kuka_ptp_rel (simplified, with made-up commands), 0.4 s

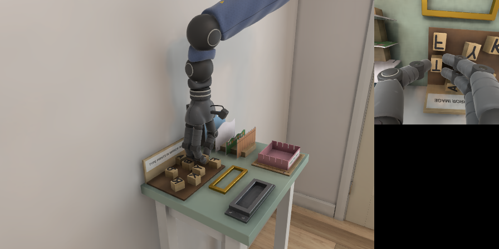R joints 116 24 -122 109 -63 16 74, 724 -80 30, 0 0 -100, -14 99 0, 19, tips 0 -22 176, 15 20 178, -15 20 178. Torso joints 571. Camera 215 443 409, 69 -63 -36, -69 -72 -5

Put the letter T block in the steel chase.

PTP_REL {A1 0.41, A2 0.08, A3 0.25, A4 -0.02, A5 -0.33, A6 0.48, A7 -0.08}
GRIP(3.1)
SET_thumb({thumb_x 0.0, thumb_y 1.5, thumb_z -0.5})
SET_index({index_x 0.0, index_y -2.3, index_z -0.9})
SET_middle({middle_x 0.0, middle_y -2.3, middle_z -0.9})
